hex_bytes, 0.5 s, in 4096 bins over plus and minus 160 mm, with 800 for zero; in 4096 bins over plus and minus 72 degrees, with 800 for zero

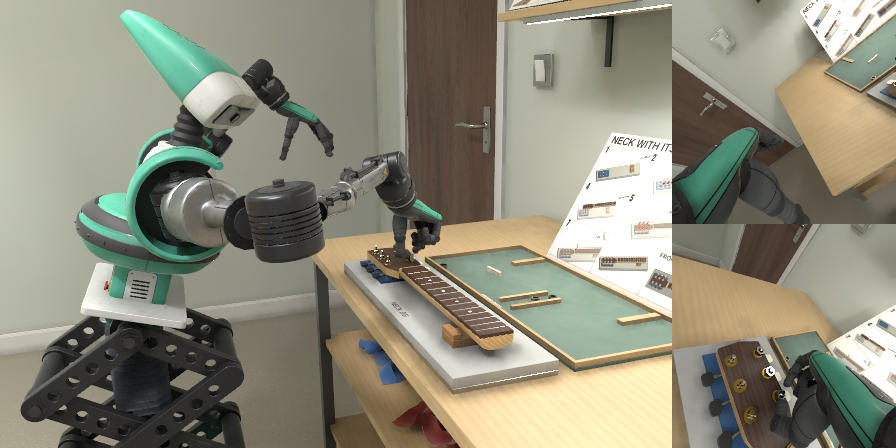R 134 374 1178, 0 100 0, 65 0 76, 9, tips 18 30 106, 18 64 108, 7 44 72, -10 41 63, -21 38 56. L -82 209 1537, 0 100 0, -97 0 -26, 96, tips 15 12 123, 21 -106 124, 4 -106 125, -13 -107 122, -28 -104 102. Base. Camera 432, -1 25 97, 100 5 0

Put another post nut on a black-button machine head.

7E2A127497F77F65BEDF67F47E58017F38198008008008008017E881D7F97FE81D800800800800800800000800800800800800800800800800800800800800800800800800800
